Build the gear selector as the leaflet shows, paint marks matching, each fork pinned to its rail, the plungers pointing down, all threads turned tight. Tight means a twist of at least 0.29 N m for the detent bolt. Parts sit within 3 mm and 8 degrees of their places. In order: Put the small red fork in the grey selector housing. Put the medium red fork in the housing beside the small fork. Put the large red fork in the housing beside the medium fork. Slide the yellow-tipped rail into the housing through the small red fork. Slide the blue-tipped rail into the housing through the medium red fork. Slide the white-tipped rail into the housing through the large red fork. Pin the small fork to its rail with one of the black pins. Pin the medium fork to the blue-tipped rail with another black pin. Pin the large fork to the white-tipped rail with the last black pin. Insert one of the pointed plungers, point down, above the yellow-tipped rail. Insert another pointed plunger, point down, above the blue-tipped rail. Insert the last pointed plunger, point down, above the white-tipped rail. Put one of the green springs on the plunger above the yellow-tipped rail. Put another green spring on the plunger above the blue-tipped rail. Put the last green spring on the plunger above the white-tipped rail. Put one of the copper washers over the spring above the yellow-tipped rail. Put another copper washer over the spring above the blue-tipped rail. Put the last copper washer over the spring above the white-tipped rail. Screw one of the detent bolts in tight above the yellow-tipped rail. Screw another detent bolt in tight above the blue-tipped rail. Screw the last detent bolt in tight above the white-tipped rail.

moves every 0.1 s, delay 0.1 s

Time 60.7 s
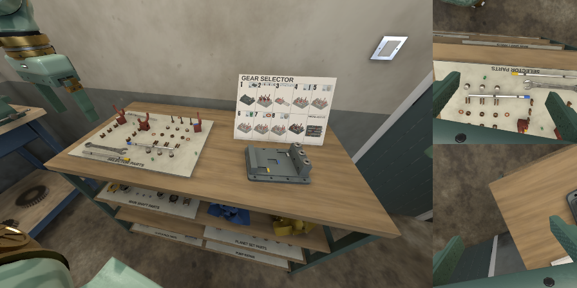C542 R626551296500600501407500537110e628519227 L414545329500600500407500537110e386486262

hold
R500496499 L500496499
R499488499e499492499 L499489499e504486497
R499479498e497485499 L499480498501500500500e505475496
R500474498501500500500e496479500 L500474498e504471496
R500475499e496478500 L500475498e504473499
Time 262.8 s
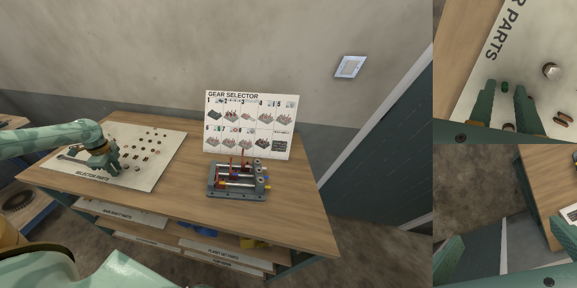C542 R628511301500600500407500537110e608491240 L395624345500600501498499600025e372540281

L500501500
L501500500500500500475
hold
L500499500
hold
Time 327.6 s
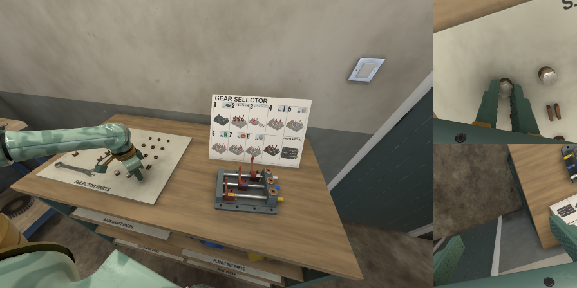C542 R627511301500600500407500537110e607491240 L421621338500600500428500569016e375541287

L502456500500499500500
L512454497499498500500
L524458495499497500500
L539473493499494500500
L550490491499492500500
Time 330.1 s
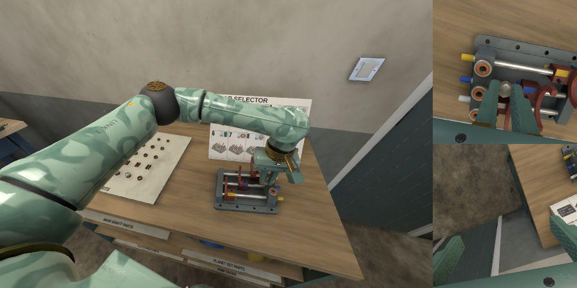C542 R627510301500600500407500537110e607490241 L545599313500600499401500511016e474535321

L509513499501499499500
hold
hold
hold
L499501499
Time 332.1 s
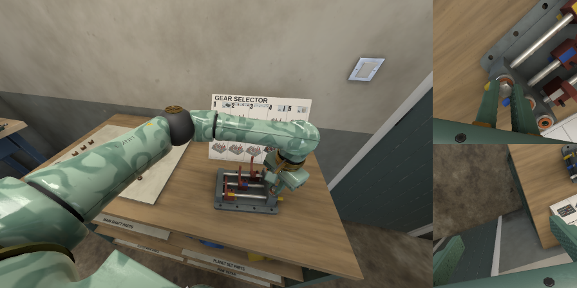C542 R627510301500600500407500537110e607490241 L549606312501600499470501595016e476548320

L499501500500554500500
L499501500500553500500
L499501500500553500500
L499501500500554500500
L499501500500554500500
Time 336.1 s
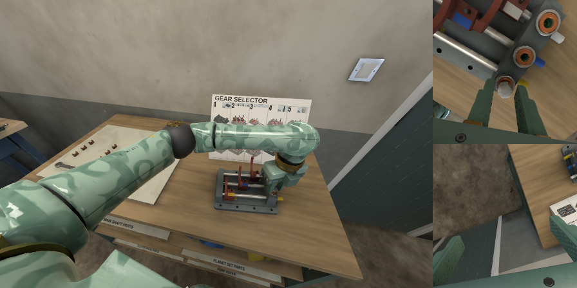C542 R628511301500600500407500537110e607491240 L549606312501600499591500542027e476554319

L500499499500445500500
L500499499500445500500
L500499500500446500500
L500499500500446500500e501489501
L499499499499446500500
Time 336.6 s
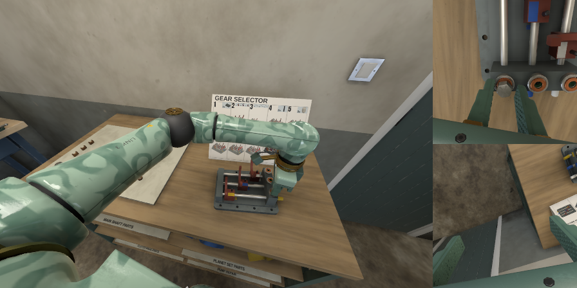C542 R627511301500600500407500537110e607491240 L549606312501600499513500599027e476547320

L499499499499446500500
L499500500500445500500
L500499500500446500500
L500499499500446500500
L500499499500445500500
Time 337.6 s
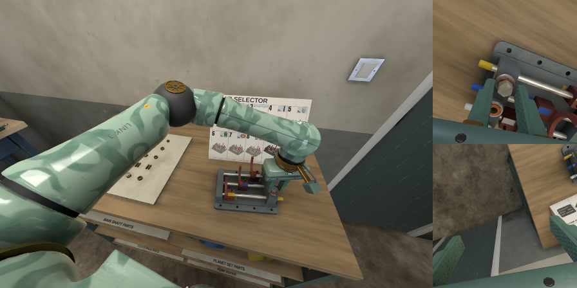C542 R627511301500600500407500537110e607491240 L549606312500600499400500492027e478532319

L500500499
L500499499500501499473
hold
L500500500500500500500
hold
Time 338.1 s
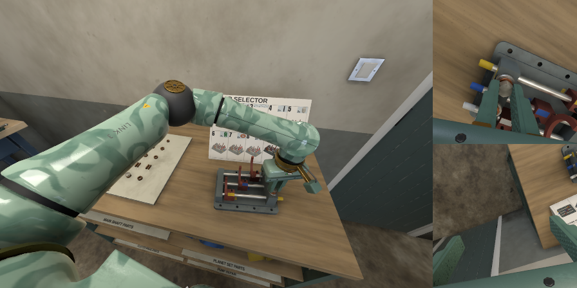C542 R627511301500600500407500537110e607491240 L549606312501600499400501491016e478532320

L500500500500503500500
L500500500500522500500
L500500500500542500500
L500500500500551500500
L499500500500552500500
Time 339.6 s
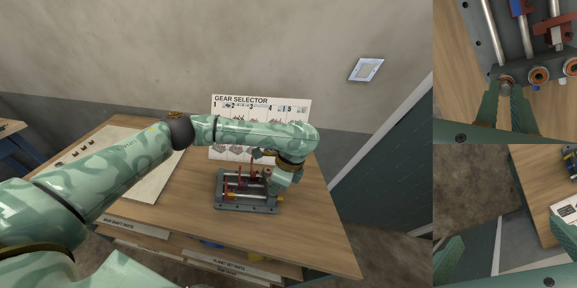C542 R627511301500600500407500537110e607491241 L549606312501600499571500571016e476551320

L499500500500553500500e500517496
L499500500500552500500
L499500500500552500500
L499500500500553499500
L499500500500553499500
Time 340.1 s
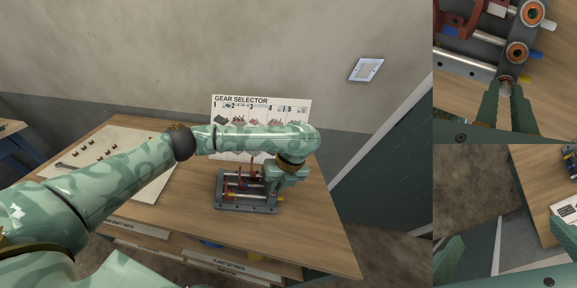C542 R627511301500600500407500537110e607491241 L549606312501600499598499481016e476559318

L500500500500552500500
L500500500500552500500
L500500500500553500500
L500500500500553500500
L500500500500553499500e502515493
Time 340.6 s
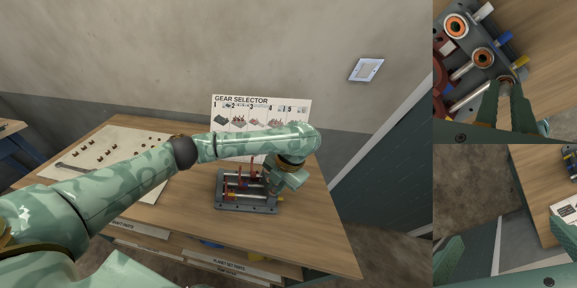C542 R628511301500600500407500537110e607491240 L549606312500600499540499408016e477565315

L500500500500553499500
L500500499500553500500
L500500499500552500500
L500500499499549500500
L500500499500531500500e503510493
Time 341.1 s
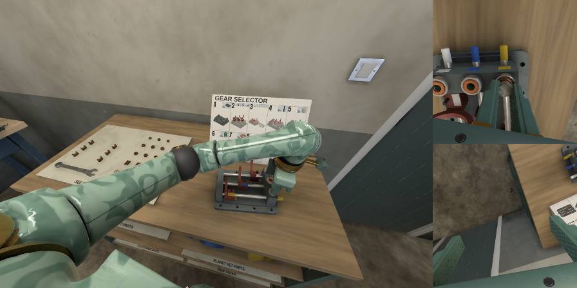C542 R628511301500600500407500537110e607491240 L549606312501600499448500414016e479571312

L500500499500512500500
hold
hold
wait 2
L500500499500499500511
hold
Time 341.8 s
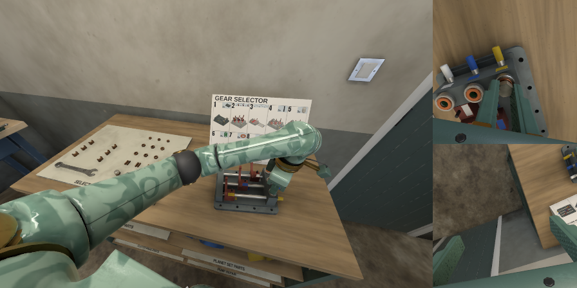C542 R627511301500600500407500537110e607491240 L549606312501600499440500420016e479572311

hold
hold
L500500500500488500500
L500500500500467500500
L499499500500451499500
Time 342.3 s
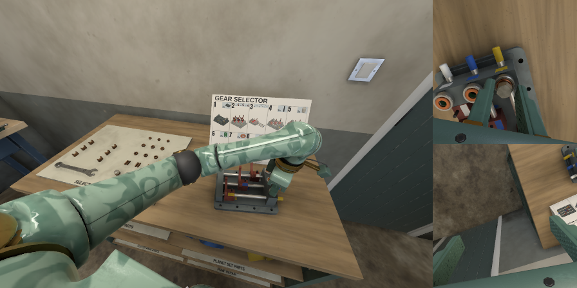C542 R627511301500600500407500537110e607491240 L549607312500600499451499413027e479571312

L499499500500446499500
L499499500500446500500e496489507
L500499499500445500500
L500499499500445500500
L500499500500446500500
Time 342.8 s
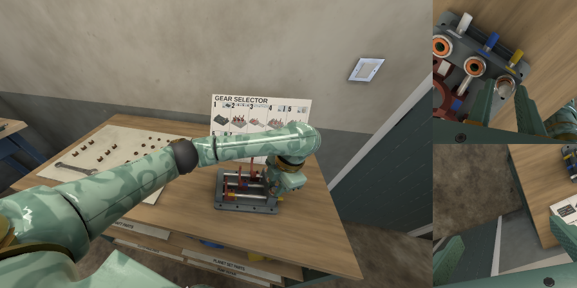C542 R627511301500600500407500537110e607491240 L549607312501600499546499411027e477564316

L499499500500446500500e498490505
L499499500500445500500
L500499500500445500500
L500499500500446500500
L499499500500446500500
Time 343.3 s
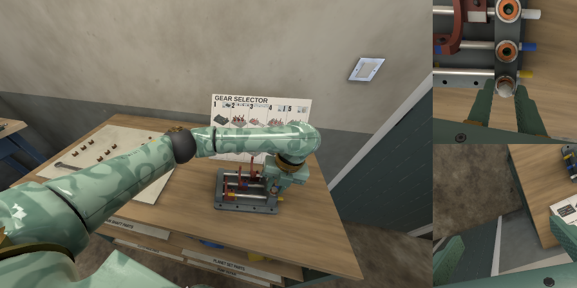C542 R627510301500600500407500537110e607490240 L549606312501600499600499491027e476557318

L499499500500445500500
L500499499500445500500e499490502
L500499499500446500500
L500499499500446500500
L500499500500445500500
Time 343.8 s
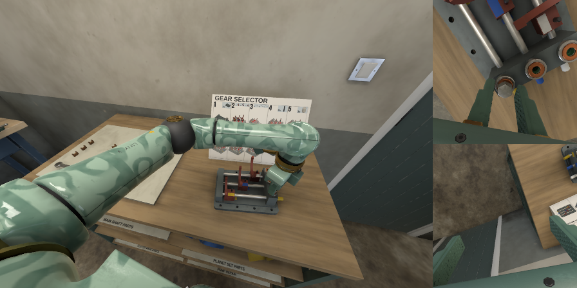C542 R627511301500600500407500537110e607491240 L549607312501600499561500580027e476550320

L500499500500445500500
L500499500500446500500
L500499500500446500500
L500499499500446499500
L499499499500445499500
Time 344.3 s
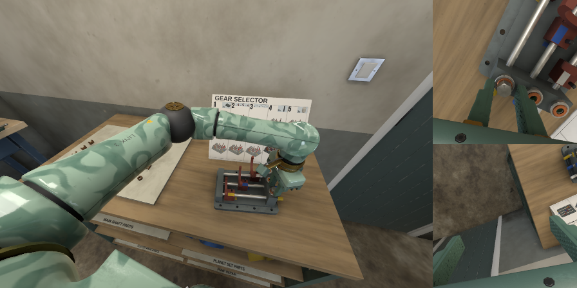C542 R627511301500600500407500537110e607491240 L549607312501600499465501594027e477542320

L499499500500445500500
L500499500499446500500
L500499500499446500500e502489499
L500500500500458500500
L499501499500479500500
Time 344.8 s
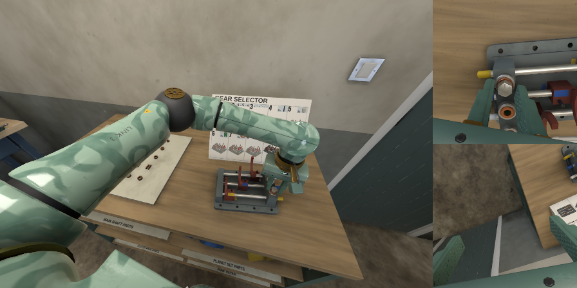C542 R627511301500600500407500537110e607491240 L549606312501600499403501522027e478535320

hold
hold
L500500500
L500500500500500500473
hold
hold
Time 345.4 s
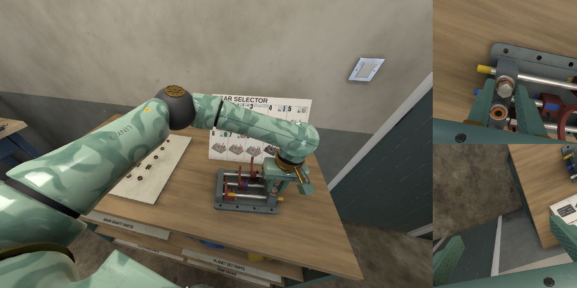C542 R627510301500600500407500537110e607490240 L549607312501600499401501512016e478535320

hold
L500499500500512500500
L500499500500534500500
L499500500500549500500
L499500500500554500500
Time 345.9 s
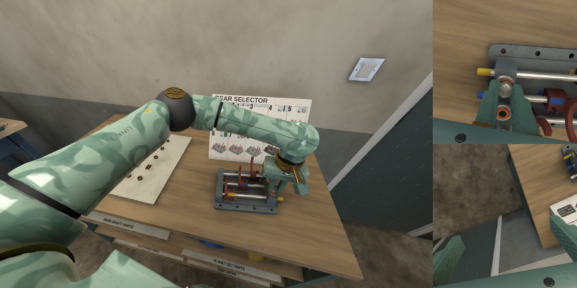C542 R627510301500600500407500537110e607490240 L549607312501600499410501543016e477538320

L499500500500555500500
L499500500500554499500
L499500500500554499500
L499500500500555500500
L499500500500554500500
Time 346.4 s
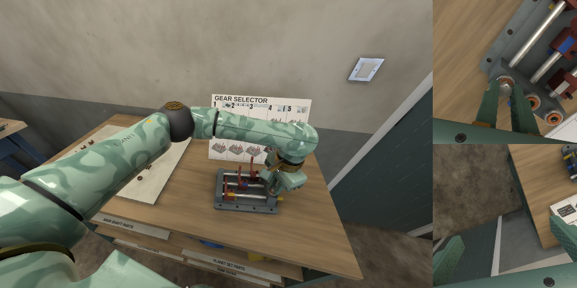C542 R627510301500600500407500537110e607490241 L549607312501600499487502599016e476546320

L499500500500554500500
L499500500500554500500
L499500500500555500500
L499500500500555500500
L499500500500554500500
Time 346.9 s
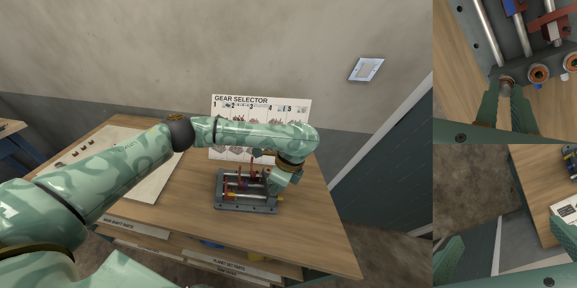C542 R627510301500600500407500537110e607490241 L549607312501600499577500564016e476553319

L499500500500554500500
L499500500500554499500
L499500500500555499500
L499500500500555500500
L500500500500554500500e502515494
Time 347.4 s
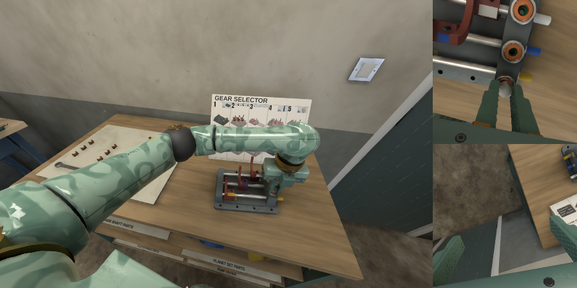C542 R627510301500600500407500537110e607490240 L549607312501600499595499469016e476560317

L500500500500554500500
L500500500500555500500
L500500500500555499500
L500500500500554499500
L500500500500554500500
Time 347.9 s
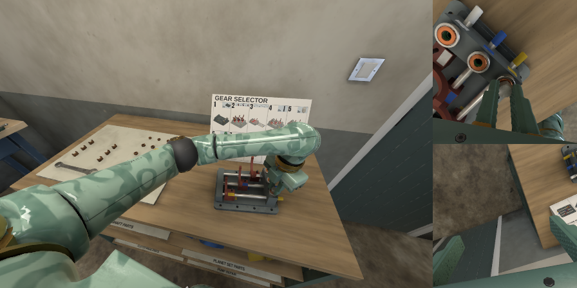C542 R627510301500600500407500537110e607490240 L549607312501600499524499403016e477567314

L500500499500554500500e504514491
L500500499500554500500
L500500499500543500500
L500500499500522500500
hold
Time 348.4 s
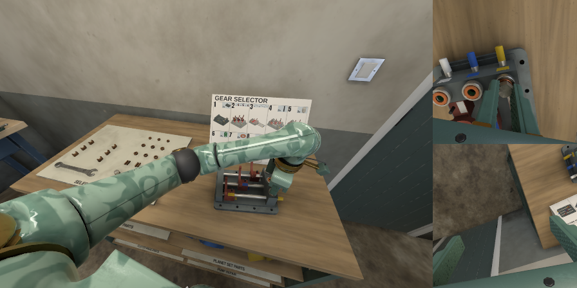C542 R627511301500600500407500537110e607491240 L549607312501600499441500419016e479572311

hold
L500500499500499500511
hold
hold
hold
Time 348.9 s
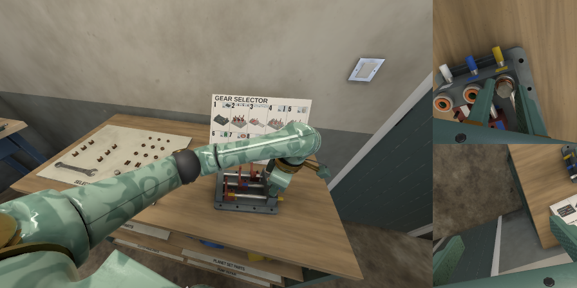C542 R627511301500600500407500537110e607491240 L549607312501600499440500420027e479572311

L500499500500497500500
L500499500500478500500
L500499500500457500500
L499500500500447500500e495490507
L499499500500446500500
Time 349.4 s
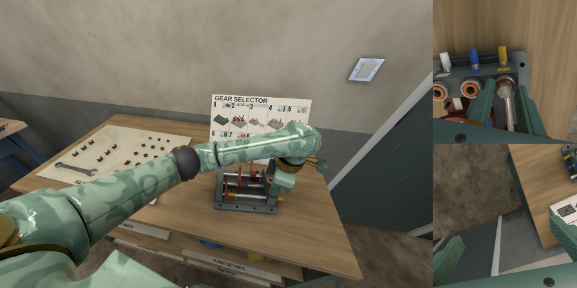C542 R627511301500600500407500537110e607491240 L549607312500600499478499402027e478568313

L500499499500446500500
L500499499500445500500e497490506
L499499500500445500500
L499500500500446500500
L500499500500445500500
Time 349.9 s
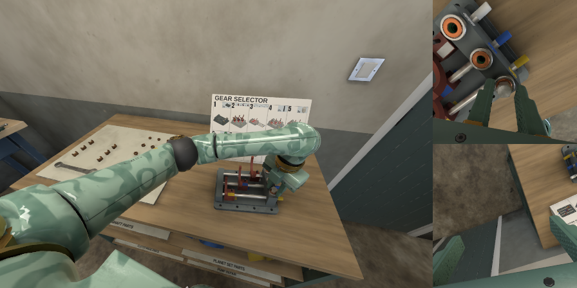C542 R627510301500600500407500537110e607490240 L549607312500600499563499423027e477563316

L500499499500445500500
L499499500500446500500e498488504
L499499500500446500500
L500499500500446500500
L500499499500446500500
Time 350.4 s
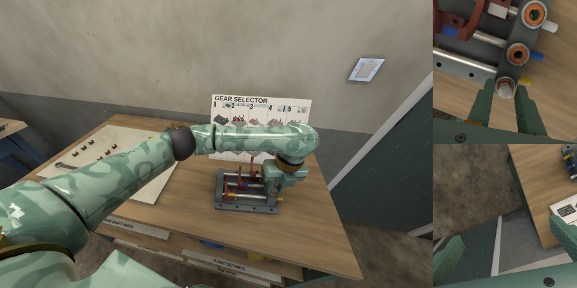C542 R627511301500600500407500537110e607491240 L549607312501600499599499512027e476556319

L500499500500445500500e501490502
L499499500500445500500
L499499499500446500500
L500499499500446500500
L500499500500446500500
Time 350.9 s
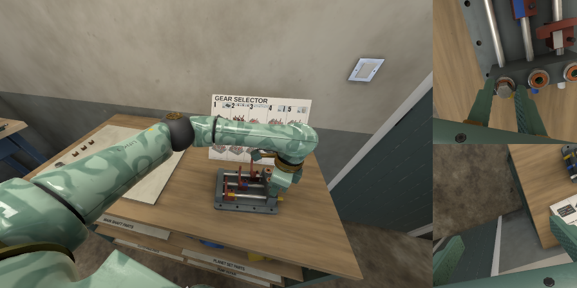C542 R627511301500600500407500537110e607491240 L549607312501600499534500594027e476548320

L500499500500446500500
L500499500499445500500
L500499500499445500500
L499499499500446500500
L499499499500446500500
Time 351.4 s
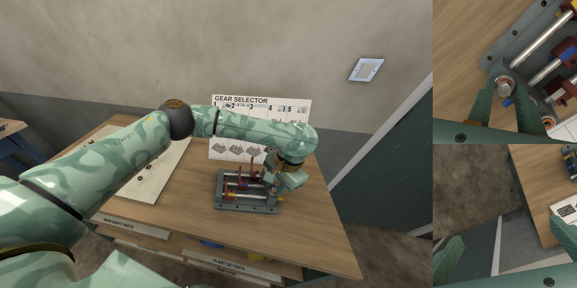C542 R628511301500600500407500537110e607491240 L549607312501600499438502579027e477540320

L500499499500445500500
L500499500500449500500
L500500500500468500500
hold
hold
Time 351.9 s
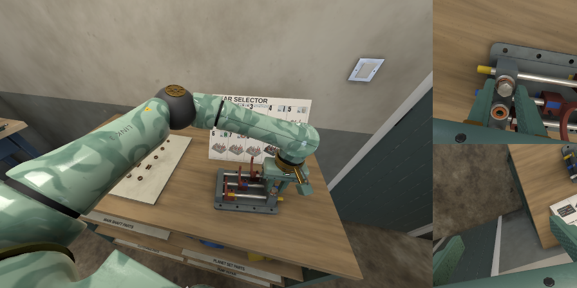C542 R628511301500600500407500537110e607491240 L549607312501600499401501512027e478534320

L500500500500500500500
L499500500500500500473
hold
hold
hold
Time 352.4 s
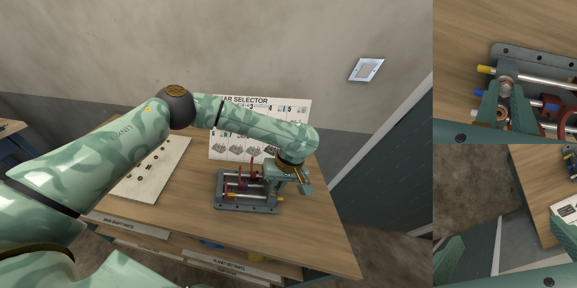C542 R627511301500600500407500537110e607491240 L549608312501600499401501511016e478534320

L500499499500512500500
L500500499500533500500
L499500499500549500500
L499500499500554500500
L499500499500554500500
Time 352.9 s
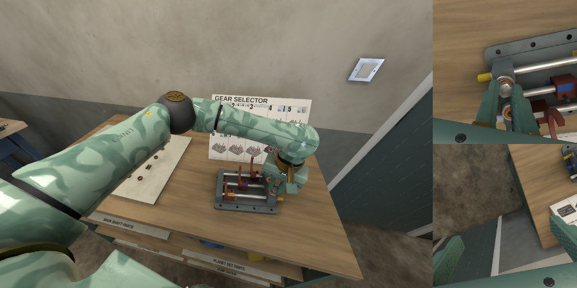C542 R627511301500600500407500537110e607491240 L549608312501600499426501567016e477539320

L499500499500554500500
L499500499500555500500
L499500500499555500500
L499500500500554500500
L499500500500554500500
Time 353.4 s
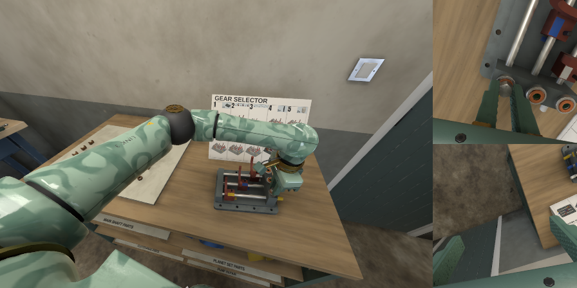C542 R627511301500600500407500537110e607491240 L549607312501600499517501599016e476547320

L499500500500554500500
L499500500500554500500
L499500500500555500500e499517497
L499500500500555500500
L499500501500554500500
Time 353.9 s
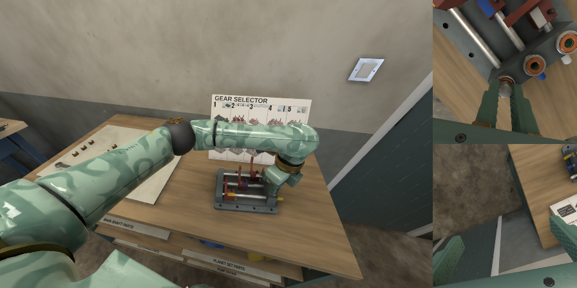C542 R628511301500600500407500537110e607491240 L549607312501600499592500538016e476555319

L499500501500554500500
L499500501500554500500
L499500501500554500500
L500500500500554499500
L500500500500554499500
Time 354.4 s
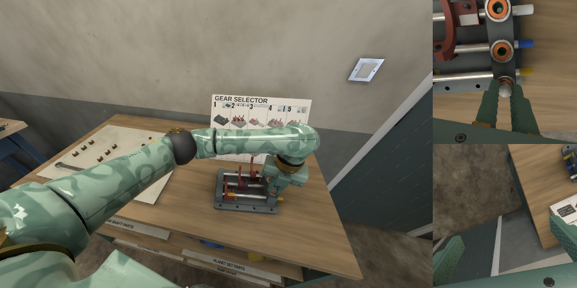C542 R627511301500600500407500537110e607491241 L549607312500600499582499443016e477561317

L500500500500554500500e503515493
L500500500500555500500
L500500500500555499500
L500500500500554499500
L501500500500554500500
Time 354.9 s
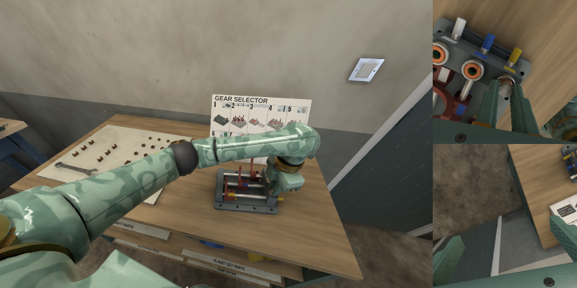C542 R627511301500600500407500537110e607491240 L549607312501600499496499400016e478568314

L501500499500554500500
L501500499500543500500
L501500499500522500500
hold
hold
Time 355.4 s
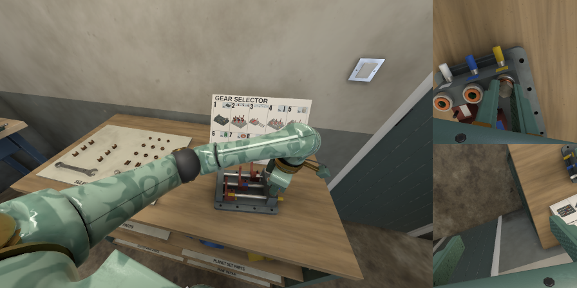C542 R627511301500600500407500537110e608491240 L549607312500600499441500419016e479571311

hold
L500500499499499500511
hold
L500500499
hold
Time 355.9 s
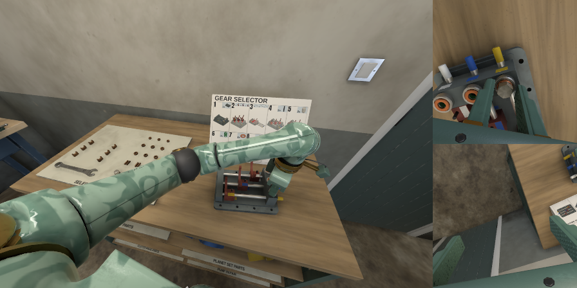C542 R627511301500600500407500537110e607491240 L549607312500600499441499419027e479571311

L500499499501488500500e500501500
L500499500501466500500
L500500500500451500500
L499499500500446499500
L499499499500445499500e496490506
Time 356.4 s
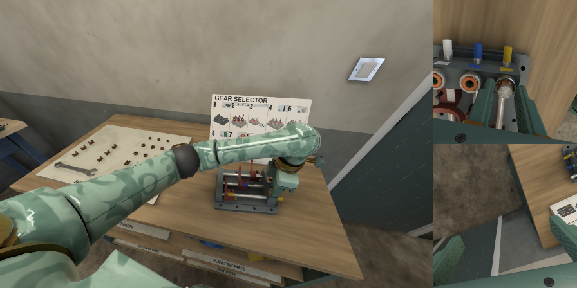C542 R627510301500600500407500537110e607490240 L549607312501600499500499400027e478567314

L499499499500445500500
L500500500500446500500
L500499500500446500500
L500499500500446500500
L499499500500445500500e499490504
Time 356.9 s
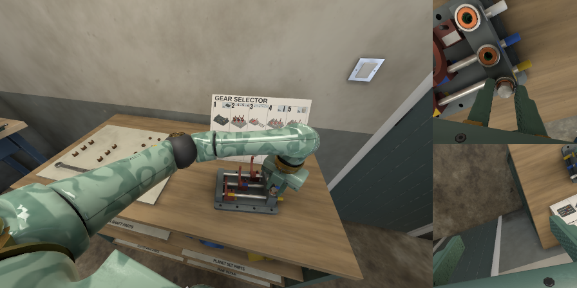C542 R627511301500600500407500537110e607491240 L549608312501600499584499446027e477561317

L499499500500445500500
L500499499500446500500
L500499500500446500500
L500499500500445500500
L500499500500445500500
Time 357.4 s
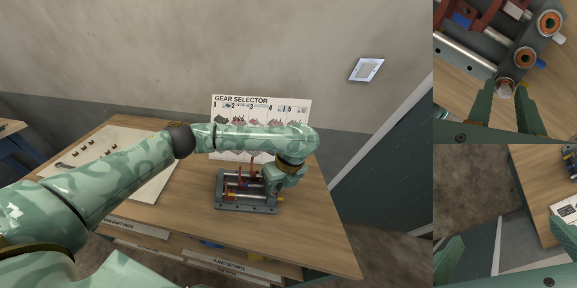C542 R627511301500600500407500537110e607491240 L549607312501600499590500543027e476554319

L499499499500446500500
L499499499500446500500
L500499500500446500500e501490501
L500499500500446500500
L500499499500446500500
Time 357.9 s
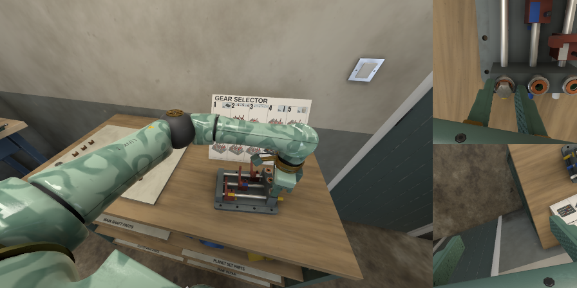C542 R627511301500600500407500537110e607491240 L549608312500600499513501599027e476548320

L500499499500445499500
L500499500500445499500
L499499500499445500500
L500499499499446500500
L500499500500446500500
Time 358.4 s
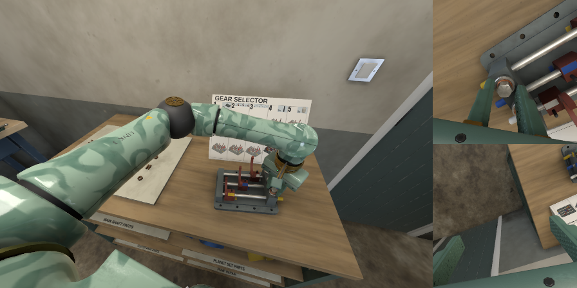C542 R628511301500600500407500537110e607491240 L549608312501600499423501563027e477540320

L500499500500446500500
L499499500500457500500
L499500499500479500500
hold
hold
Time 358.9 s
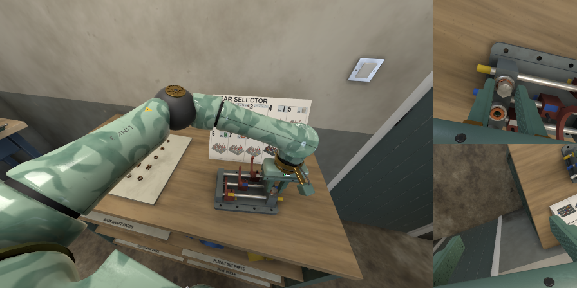C542 R628511301500600500407500537110e607491240 L549608312501600499400501510027e478535320

L500500500500500500473
hold
hold
hold
L500500500500504500500
L500500500500523500500
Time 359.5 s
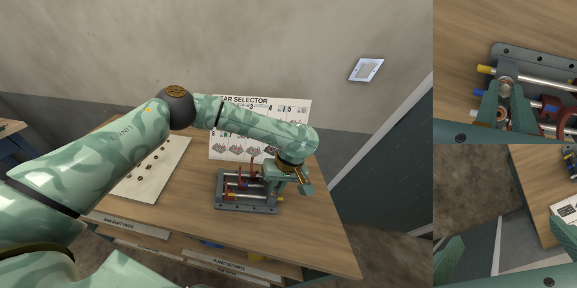C542 R628511301500600500407500537110e607491240 L549608312501600499400501510016e478535320

L500500499500544500500
L499500499500554500500
L499500499500555500500
L499500500500555500500
L499500500500556500500
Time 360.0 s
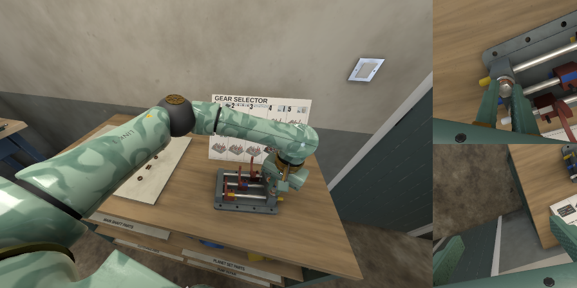C542 R628511301500600500407500537110e607491240 L549608312501600499440501580016e477542320

L499500500500556500500
L499500500500555500500
L499500500500555500500
L499500500500556500500
L499500500500556500500
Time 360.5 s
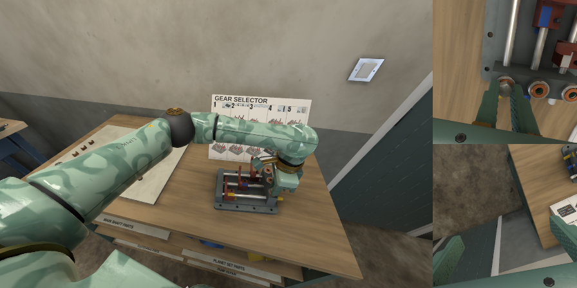C542 R627511301500600500407500537110e607491240 L549608312501600499538501593016e476550320

L499500500500555500500
L499500500500555500500
L499500500500556500500e500517496
L499500500500556500500
L499500500500555500500
